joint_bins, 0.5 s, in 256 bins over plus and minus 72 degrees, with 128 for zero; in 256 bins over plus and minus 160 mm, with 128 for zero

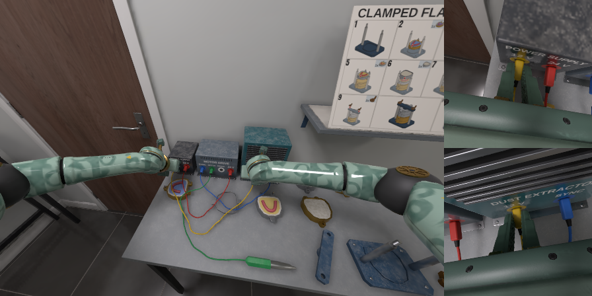R joints 83 21 -102 90 61 -80 -71, 588 -87 57, 60 -4 -80, -3 -100 3, 12. L joints 80 49 -99 95 56 -57 -100, 599 275 55, 61 -2 -79, -4 -100 -1, 12. Torso joints 348. Base. Camera 143 8 556, 78 8 -63, 10 -100 0

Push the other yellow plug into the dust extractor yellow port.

128 126 129 122 129 132 123 0 129 125 128 122 131 130 124 0 128 128 128 128
